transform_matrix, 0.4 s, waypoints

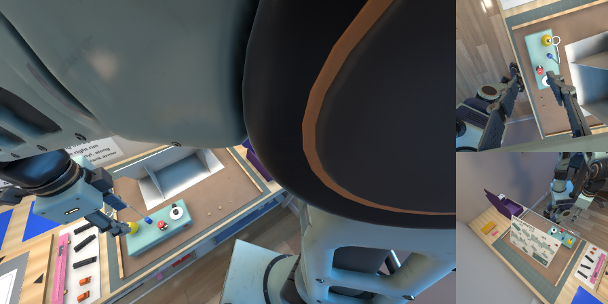R 38 458 1127, 0 0 -100, 67 74 0, 60. Base. Camera -5 158 1525, 63 19 -75, 29 -96 0
matrix: -0.744 0.668 0.000 0.038 0.668 0.744 -0.003 0.458 -0.002 -0.003 -1.000 1.127; gripper: 0.060
base: 0.000 0.000 0.000

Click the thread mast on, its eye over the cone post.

done
